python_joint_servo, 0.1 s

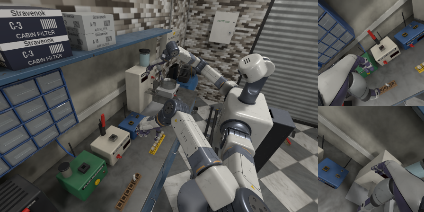R joints 107 32 -74 89 -107 95 -127, 611 -129 441, 0 0 -100, 100 0 0, 96, tips 15 -12 123, 21 106 124, 4 106 125, -13 107 122, -28 104 102. L joints 2 105 24 133 90 -72 50, 417 315 360, 1 0 -100, -100 0 -1, 50, tips 15 -14 124, 23 -77 125, 6 -81 125, -10 -40 66, -22 -39 60. Torso joints 786. Camera 218 728 848, 30 -76 -57, -91 -41 7
right.servo_j([1.860, 0.561, -1.285, 1.549, -1.874, 1.650, -2.209])
right.gripper.move(0.096)
right.move_thumb(0.015, -0.012, 0.123)
right.move_index(0.021, 0.106, 0.124)
right.move_middle(0.004, 0.106, 0.125)
right.move_ring(-0.013, 0.107, 0.122)
right.move_little(-0.028, 0.104, 0.102)
left.servo_j([0.035, 1.831, 0.411, 2.317, 1.579, -1.263, 0.876])
left.gripper.move(0.050)
left.move_thumb(0.015, -0.014, 0.124)
left.move_index(0.023, -0.077, 0.125)
left.move_middle(0.006, -0.081, 0.125)
left.move_ring(-0.010, -0.040, 0.066)
left.move_little(-0.022, -0.039, 0.060)
torso.move(0.786)

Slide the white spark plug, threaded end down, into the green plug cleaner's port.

left.servo_j([-0.006, 1.693, 0.292, 2.321, 1.375, -1.225, 0.843])
left.gripper.move(0.032)
left.move_thumb(0.015, -0.023, 0.124)
left.move_index(0.023, -0.069, 0.125)
left.move_middle(0.006, -0.069, 0.125)
left.move_little(-0.021, -0.039, 0.060)
